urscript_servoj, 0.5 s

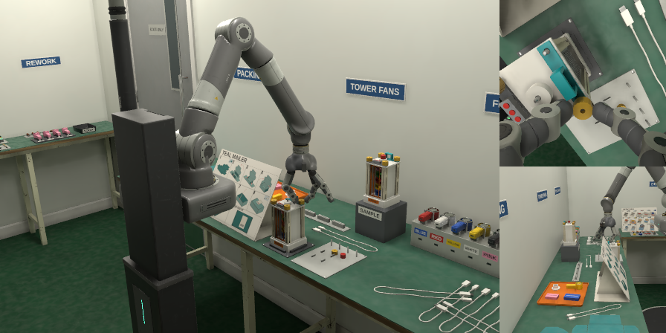R joints -15 29 -20 123 9 36 6, 500 -16 197, 0 0 -100, 84 -55 0, 20, tips 0 -23 176, 30 108 171, 0 20 178, -30 103 172. Torso joints 865. Base. Camera -709 -1259 881, 59 75 -31, 78 -63 -4
servoj([-0.2675, 0.5032, -0.3454, 2.1486, 0.1617, 0.6256, 0.1051])
rq_move(222)
set_thumb([0.000, -0.023, 0.176])
set_index([0.030, 0.108, 0.171])
set_middle([0.000, 0.020, 0.178])
set_ring([-0.030, 0.103, 0.172])
set_torso([0.865])
set_base([0.000, 0.000, 0.0000])

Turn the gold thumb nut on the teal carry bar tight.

servoj([-0.0557, 0.4780, -0.1036, 2.1521, -0.0590, 0.5954, -0.6969])
rq_move(219)
set_thumb([0.000, -0.024, 0.176])
set_index([0.030, 0.111, 0.169])
set_middle([0.000, 0.022, 0.178])
set_ring([-0.030, 0.108, 0.170])
set_base([0.000, 0.000, -0.0003])
